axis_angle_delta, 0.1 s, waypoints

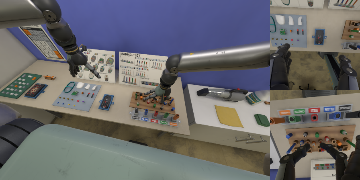R 471 -83 157, 0 0 -100, -4 100 0, 25, tips 0 -22 145, 23 102 129, 0 20 147, -23 101 131. L 447 379 329, 0 0 -100, 0 -100 0, 126, tips 0 76 145, 23 -74 147, 0 -74 147, -23 -74 147. Base. Camera 127 17 709, 57 12 -81, 21 -98 0

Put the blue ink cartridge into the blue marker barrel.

right position: 4.6 -8.9 -0.8; rotation: 1.00 -0.03 -0.07 1.6; gripper: 2.6; thumb: 0.0 0.0 0.0; index: 0.0 0.0 0.0; middle: 0.0 0.0 0.0; ring: 0.0 0.2 -0.1
left position: 0.0 -0.1 0.0; rotation: -0.58 0.81 0.08 0.3
base: 0.0 0.0 0.0
